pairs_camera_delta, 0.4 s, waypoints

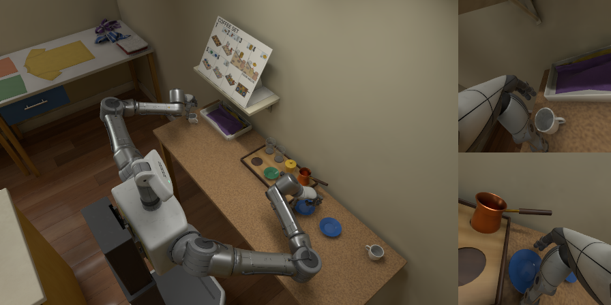R 360 242 1561, 4 67 74, 99 -14 7, 104, tips 9 -10 133, 25 110 136, 7 112 136, -11 43 72. L -223 -247 1951, 4 62 78, -28 76 -59, 94, tips 10 4 134, 26 -106 135, 6 -106 136, -11 -44 71. Base. Camera 1360, -1 -68 -74

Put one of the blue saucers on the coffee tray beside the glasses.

R: position x=+0 y=+16 z=+18 rotation rx=+0.0 ry=-0.6 rz=-0.6 thumb thumb_x=+0 thumb_y=+0 thumb_z=+0 index index_x=+0 index_y=+2 index_z=+0 middle middle_x=+0 middle_y=+0 middle_z=+0 ring ring_x=+0 ring_y=+0 ring_z=-1 | L: position x=+0 y=+0 z=+0 grip=-1 thumb thumb_x=+1 thumb_y=-1 thumb_z=+0 index index_x=+0 index_y=-1 index_z=+0 middle middle_x=+0 middle_y=+0 middle_z=+0 ring ring_x=+0 ring_y=+0 ring_z=+0 | base forward=+0 left=+0 turn_left=+0.0
